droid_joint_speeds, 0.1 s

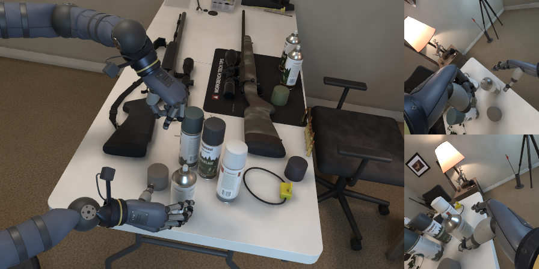R joints 51 12 -68 66 -2 -21 133, 709 82 140, 32 87 -38, 94 -35 0, 96, tips 15 -9 124, 21 102 125, 4 102 125, -13 103 121, -28 101 104. L joints 81 35 -67 82 63 -74 29, 674 165 298, 0 0 -100, -97 26 0, 0, tips 21 -44 80, 17 -46 124, 6 -44 74, -10 -41 66, -22 -39 59. Torso joints 680. Camera 801 -518 879, -4 76 -65, 99 14 10

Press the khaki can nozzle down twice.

[-0.02, 0.35, -0.01, 0.43, 0.18, -0.10, -0.07, 0.00, 0.000, 0.000, 0.000, 0.000, 0.000, 0.000, 0.000, 0.000, 0.000, 0.000, 0.000, 0.000, 0.000, 0.000, 0.000, 0.00, 0.00, 0.00, -0.01, 0.00, 0.00, -0.01, 1.00, 0.000, 0.000, 0.000, 0.000, 0.000, 0.000, 0.000, 0.000, 0.000, 0.000, 0.000, 0.000, 0.000, 0.000, 0.000, 0.000]
